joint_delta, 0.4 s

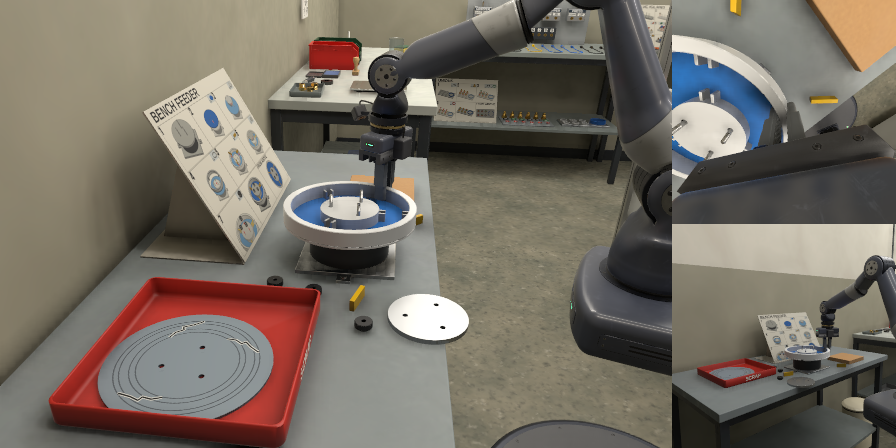R joints -8 36 78 0 66 20, 541 67 87, 1 1 -100, -21 -98 -1, 11. Torso joints 455. Camera 216 1001 479, 37 -83 -42, -91 -42 1

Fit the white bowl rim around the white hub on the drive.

R500500503502493499515
